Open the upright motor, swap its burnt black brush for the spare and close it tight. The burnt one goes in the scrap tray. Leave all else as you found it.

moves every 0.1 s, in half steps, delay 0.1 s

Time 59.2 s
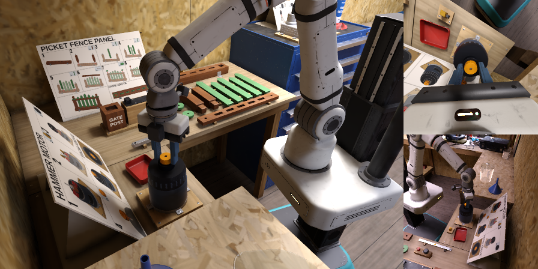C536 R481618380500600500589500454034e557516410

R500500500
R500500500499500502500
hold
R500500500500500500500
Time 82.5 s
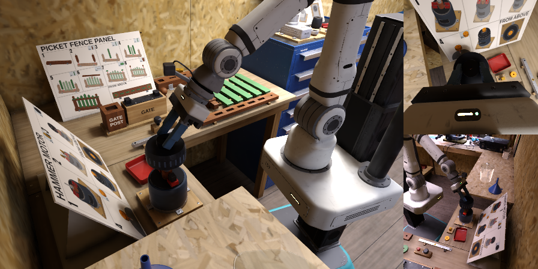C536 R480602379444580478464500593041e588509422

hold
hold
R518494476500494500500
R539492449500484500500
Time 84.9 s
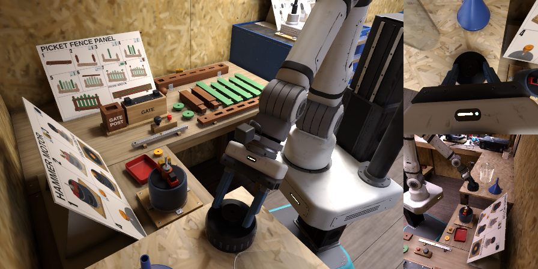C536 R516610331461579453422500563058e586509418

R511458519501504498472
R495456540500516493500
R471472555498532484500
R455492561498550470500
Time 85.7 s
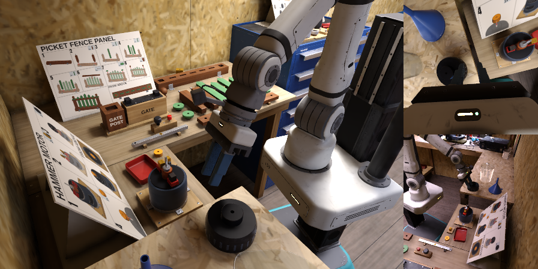C536 R507604349466589470465518592030e589509421

R447526558503582463500
R448528557503582466500
R451530556505582467500
R453536553507580468500
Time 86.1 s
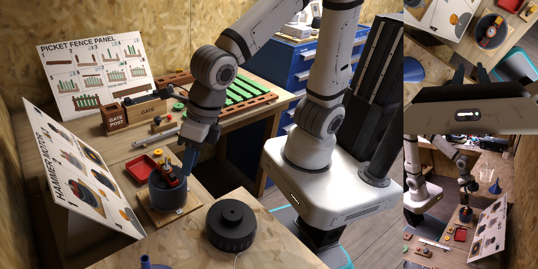C536 R494610364482598489537517591030e577510414

R453540548507578471500
R466542537507564478500
R478540526507544486500
R489524512504522493500
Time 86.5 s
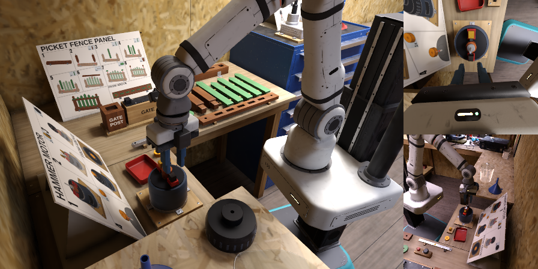C536 R486619373498600499579502561030e561514409

hold
R502500501
hold
R500502500500500500493
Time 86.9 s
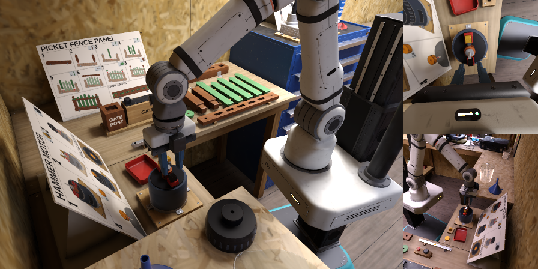C536 R485621374500600501583500556030e558516407

R500516500
R500530500
R500534500
R500530500
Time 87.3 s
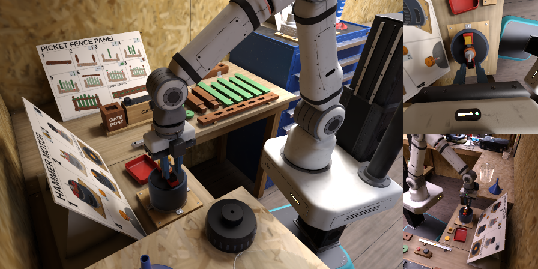C536 R485625374500600501583499556023e556516407

R502518501
hold
hold
R500498500500500500477
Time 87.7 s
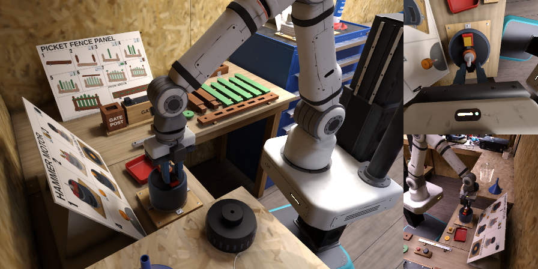C536 R485628374500600501583500556023e554517406

hold
hold
hold
hold
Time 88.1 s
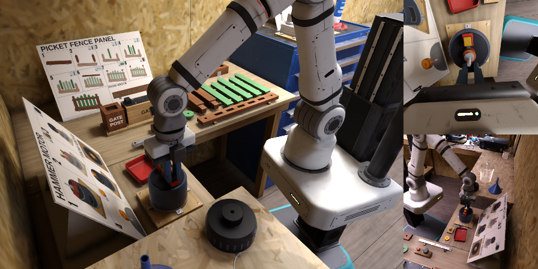C536 R485628374500600501583500556013e554517406

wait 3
R500482500
R500466500
R500460500
R500464500
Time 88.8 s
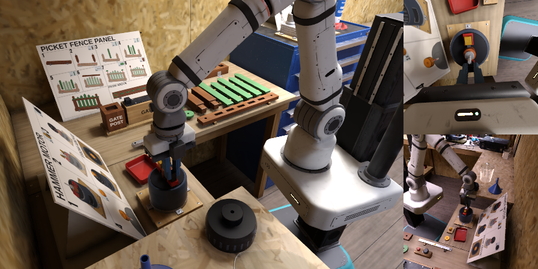C536 R485624374500600500583500556013e556516407

R500478500
hold
R500500500
hold
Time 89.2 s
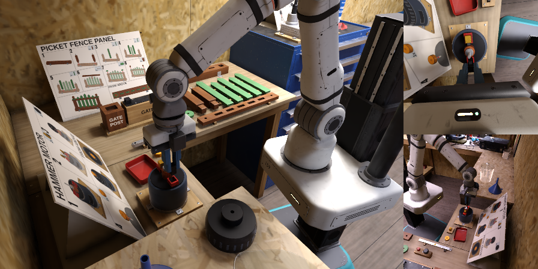C536 R485620374500600501583500556013e558515408

R500494500500498500500
R500472500499490502500
R500442500497478501500
R498410503498462499500
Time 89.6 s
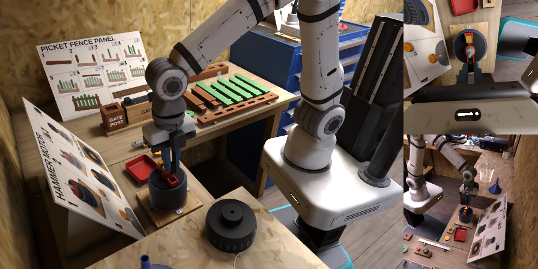C536 R485617374500600500581500558013e559515408

R492390509501448498500
R484384521502444501500
R475394534500446500500
R456450555500452500500
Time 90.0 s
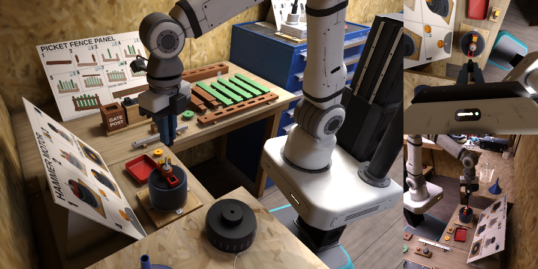C536 R484598375500600500561500580013e566513412

R442516572501458498500
R441570574501458498500
R451596563502454501500
R459608554501450503500
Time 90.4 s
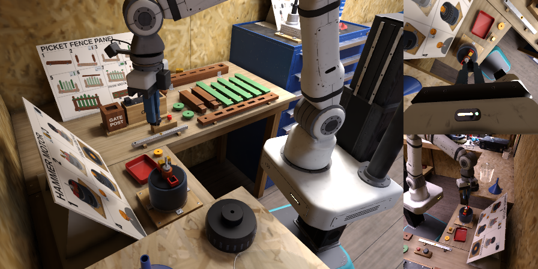C536 R473595390501600499526500597013e559514414

R462612549501448503500
R465616546501448503500
R468616544502448501500
R471616541500450500500
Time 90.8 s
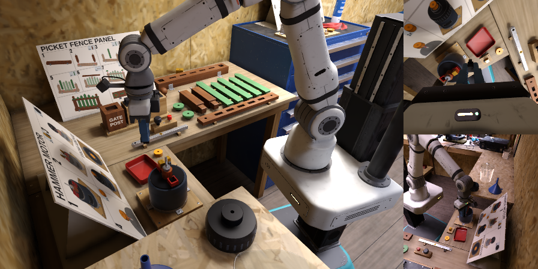C536 R464619401500600500487500599013e546519415

R474614536500456500500
R482596524501472503500
R489578512501486503500
R496560507
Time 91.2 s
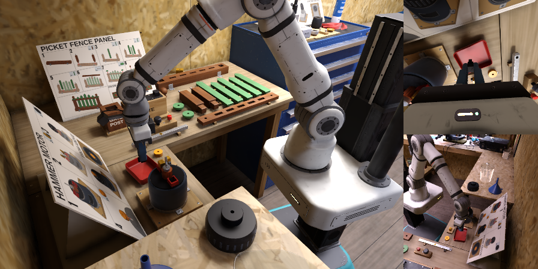C536 R459640408501600500459500591013e532528416

R499550504500498500500
R502528501
hold
hold
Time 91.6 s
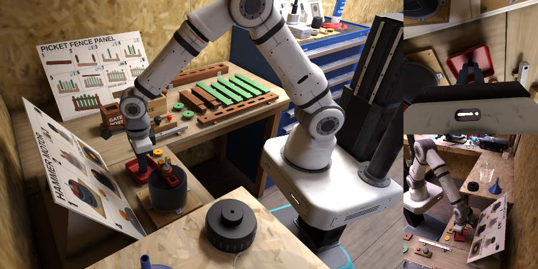C536 R458652409500600500455500589013e527532416

R501504498500500500517
hold
hold
hold
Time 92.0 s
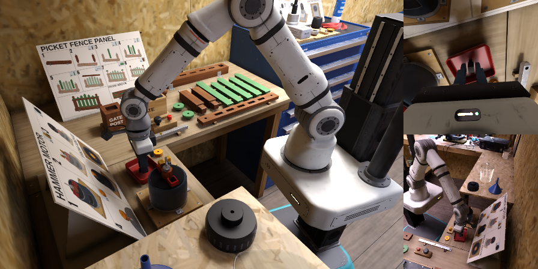C536 R458653409500600500455500589025e527532416

hold
hold
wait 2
R500476500
R502456501500498500500
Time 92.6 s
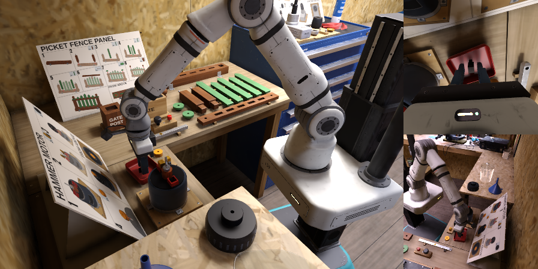C536 R458653409500600500455500589030e527532416

R508454506500486500500
R516466508500466500500
R526476512500440500500
R529482514500420500500
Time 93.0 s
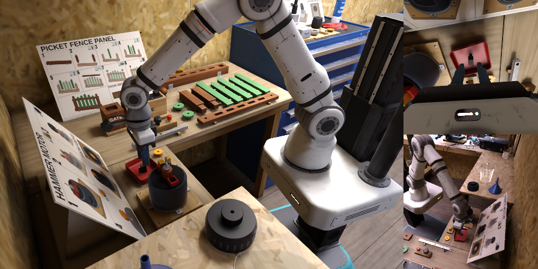C536 R459645409500600500449500586030e532528417

R532488517501410498500
R532490517501408498500
R535492516500408500500
R535496516500410500500
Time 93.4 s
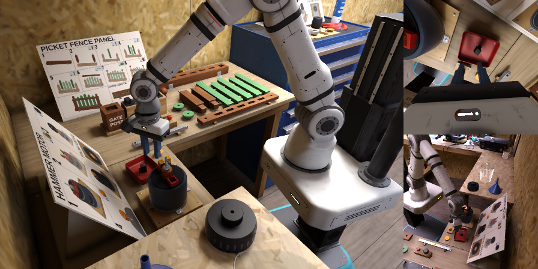C536 R466641413500600500406500534030e538524419

R534502518500410500500
R532506517500412500500
R527512513500424500500
R521518509500444500500
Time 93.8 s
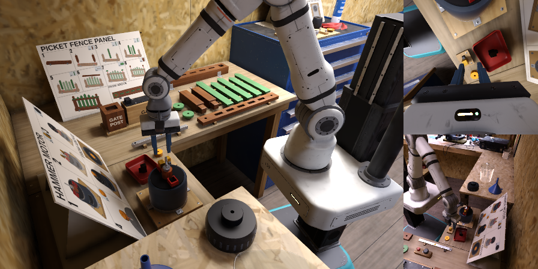C536 R474641417500600500405500468030e543521420

R511516505500470500500
R503506502500490500500
hold
hold
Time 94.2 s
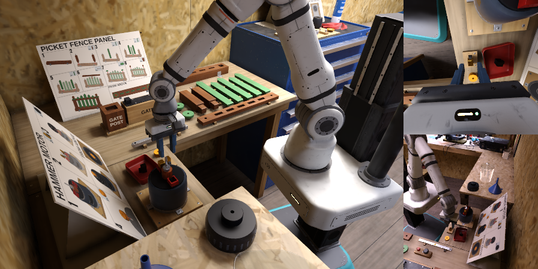C536 R476644418500600500417500444030e543521421

R500516500500500500493
R500532500
R500536500
R500530500
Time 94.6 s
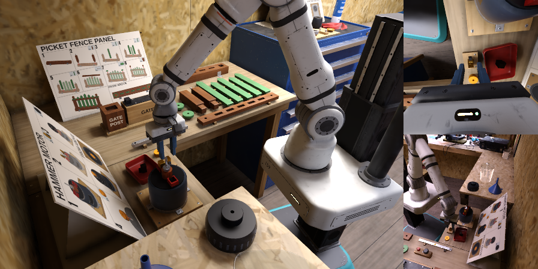C536 R476647418500600500417500444025e541522421

R502516501
hold
hold
R500500500500500500477
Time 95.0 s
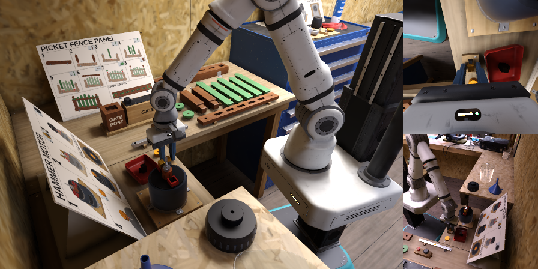C536 R476652418500600500417500444023e538524421

hold
hold
hold
hold
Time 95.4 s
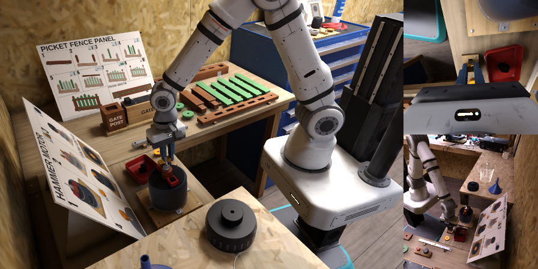C536 R476652418500600500417500444013e538524421

hold
R500486500
R500472500
R500468500
R500472500
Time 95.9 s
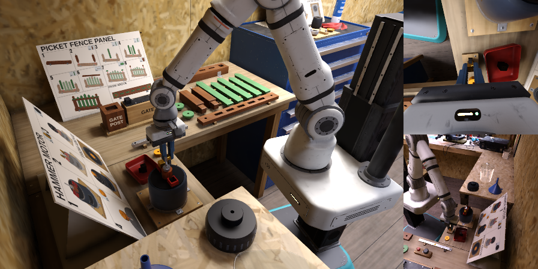C536 R476649418500600500417500444013e540523421

R500484500
hold
hold
R501472491500514500500
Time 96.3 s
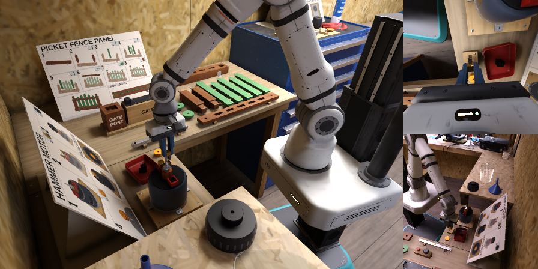C536 R476645418500600500417500444013e542521421

R503444481500530500500
R507426471500554500500
R506422466500576500500
R507420461501588498500
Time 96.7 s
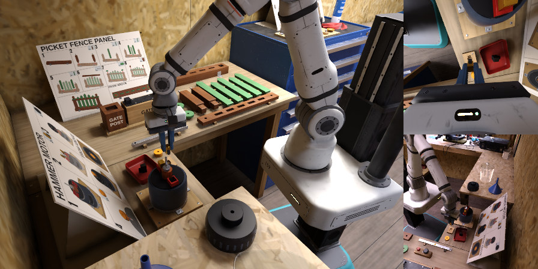C536 R477635414500600500407500464013e549518420

R509420458499594497500
R508422455498596499500
R509422453500596500500
R511424452500596500500
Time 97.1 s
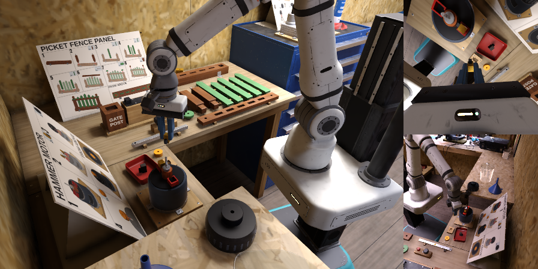C536 R479618405500600500405500532013e559514418

R509426451498596499500
R511428447498594499500
R511432440498592499500
R514444432498590499500
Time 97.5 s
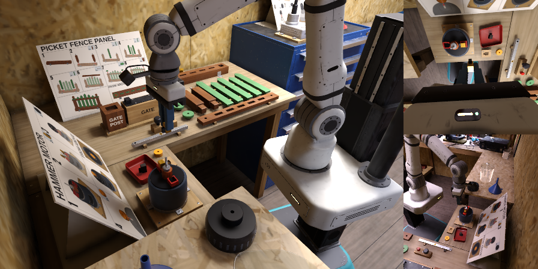C536 R481602395500600500449500586013e566512416

R514460428499590497500
R514500432501592498500
R511542440500594500500
R508572460500596500500
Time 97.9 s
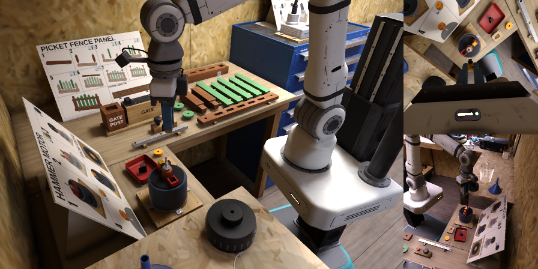C536 R484594380500600501514499599013e567512413

R506582477497596501500
R502584489497582501500
R503578495500560500500
R502564497500534500500
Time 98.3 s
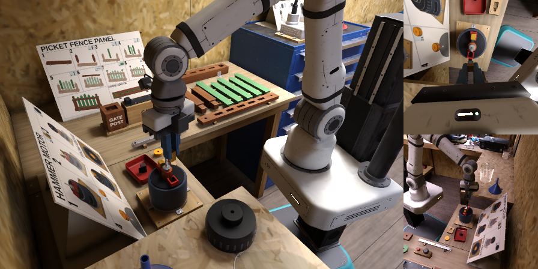C536 R485611374500600500573500568013e562514409

R501550498
R499532502
R499520502500500500500
R499510502
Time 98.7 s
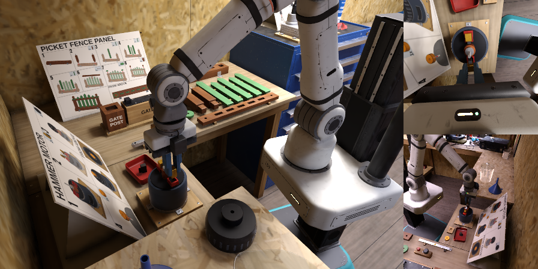C536 R485622373500600500582500557013e557516407

R498508503500502500500
R497506505
R498504503
R501506503
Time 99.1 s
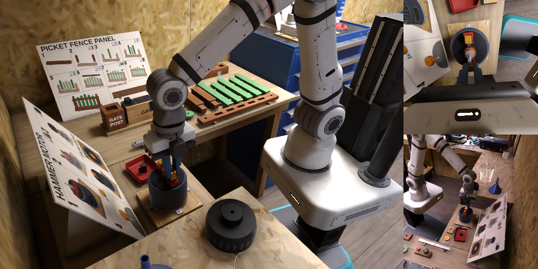C536 R485624374500600500583500556013e556516407

R501508503502500501500
R499508502
R499508502
hold
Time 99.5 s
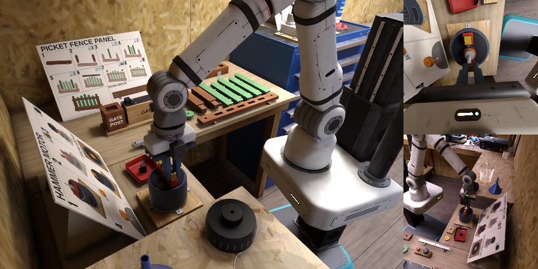C536 R485626374500600500583500556013e556517407

hold
hold
R499510502
R499518502
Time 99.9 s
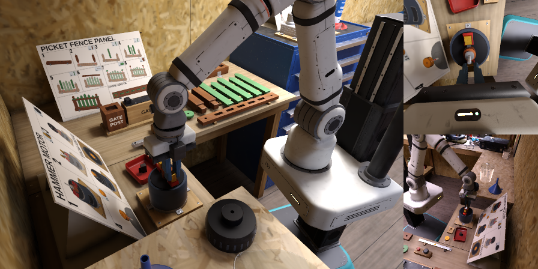C536 R485626374500600500583500556013e555517406

R499514502
hold
hold
R499506502500500500517
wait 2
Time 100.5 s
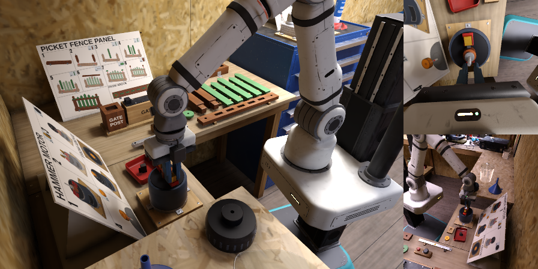C536 R485628374500600500583500556013e554517406

hold
R500502500
hold
hold
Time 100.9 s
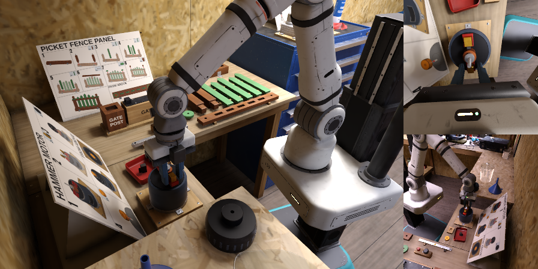C536 R485629374500600500583500556030e554517406

hold
R504472498
R510446492499494502530
R528438476496472509500
R544444459494448516500
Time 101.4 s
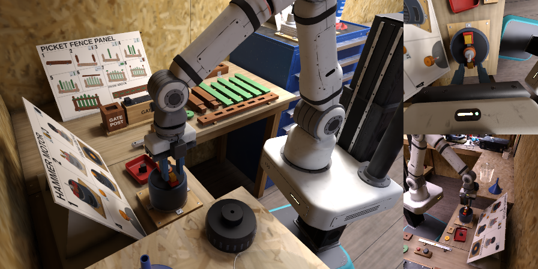C536 R486623373499600500582501557030e558516407

R555450450493426524500
R557454444492414531500
R559456441494408534500
R557458440494408537500
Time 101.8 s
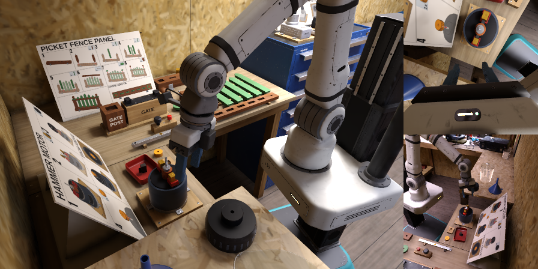C536 R496612363484598491542515589058e574511412

R558460438498410539500
R559464436498410542500
R560468432499410545500
R557474432501416546500
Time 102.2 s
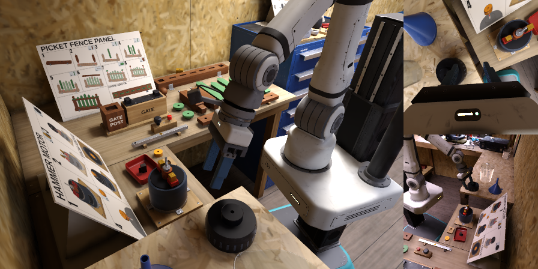C536 R509604349468591472471518594060e589509421

R544490438502432540500
R528504447502450530500
R514508468499472516500
hold
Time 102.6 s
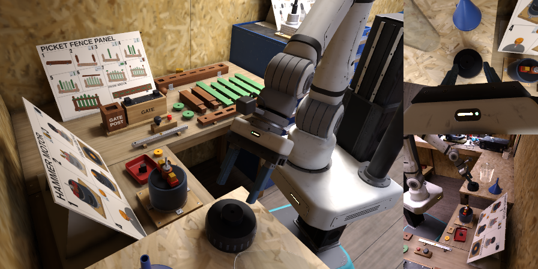C536 R519601336462581455425501566060e593509425

hold
R498500499500500500500
hold
hold
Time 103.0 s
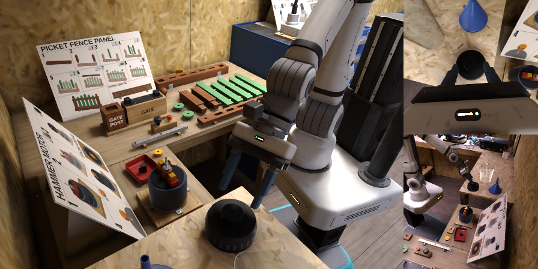C536 R519601335462580453422500563060e593509425

R494516491500500500492
R488532485
R486538481
R488530485
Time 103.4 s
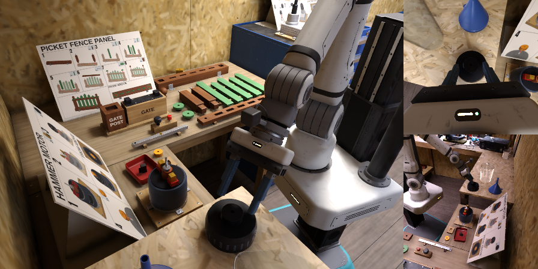C536 R518605333462580453422500563052e590509422

R493516493
R498506499
hold
R500500500500500500460
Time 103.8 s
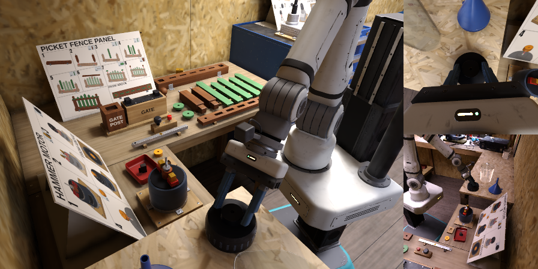C536 R516609331462580453422500563052e587509418

R500500500500500500460
R500500500500500500460
R500498500500500500460
hold
